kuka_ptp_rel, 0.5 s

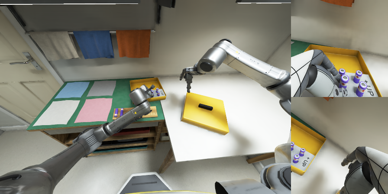R joints 53 70 -36 109 -118 79 -134, 612 -285 177, 0 0 -100, 100 0 0, 74, tips 9 -10 133, 17 112 134, 7 47 80, -11 44 71. L joints 37 12 -50 104 -2 -76 106, 658 -86 66, 28 -62 -73, -92 -40 -1, 5, tips 16 -35 134, 17 -65 136, 7 -48 70, -11 -46 62. Torso joints 663. Base. Head -4 45. Camera 136 -7 564, 70 -4 -71, -6 -100 0

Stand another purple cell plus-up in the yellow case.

R: GRIP(73.5)
L: PTP_REL {A1 -0.08, A2 0.03, A3 -0.01, A4 -0.03, A5 -0.04, A6 0.10, A7 0.00}
L: GRIP(5.9)
L: SET_thumb({thumb_x -2.8, thumb_y 7.6, thumb_z 1.6})
L: SET_index({index_x -1.0, index_y -8.4, index_z 2.0})
